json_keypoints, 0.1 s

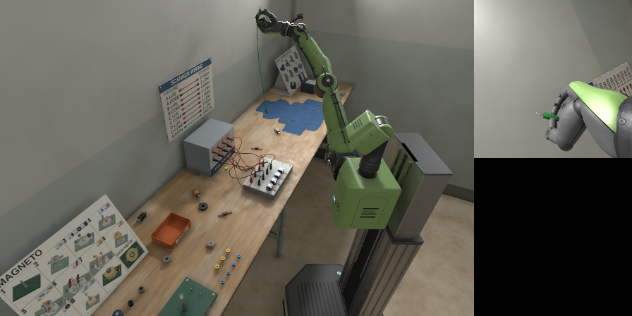R 420 -705 743, 75 3 67, 55 -60 -58, 1, tips 18 34 106, 20 55 108, 7 45 62, -10 44 56. Base. Camera 490 827 1059, 2 -79 -61, -100 -1 -1
{"arm": {"points": [330.9, -708.9, 662.9, 414.7, -698.7, 748.8, 426.0, -711.1, 736.8], "thumb": [18.0, 34.4, 106.4], "index": [20.0, 55.2, 108.0], "middle": [6.8, 45.0, 62.1], "ring": [-10.0, 43.8, 55.7]}, "base": [0.0, 0.0, 0.000]}

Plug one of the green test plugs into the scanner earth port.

{"arm": {"points": [332.8, -707.2, 663.7, 416.9, -697.4, 749.4, 427.8, -709.4, 737.7], "thumb": [20.0, 44.4, 101.4], "index": [20.7, 47.0, 103.0], "middle": [6.8, 45.0, 63.1], "ring": [-10.0, 43.8, 55.8]}, "base": [0.0, 0.0, -0.048]}
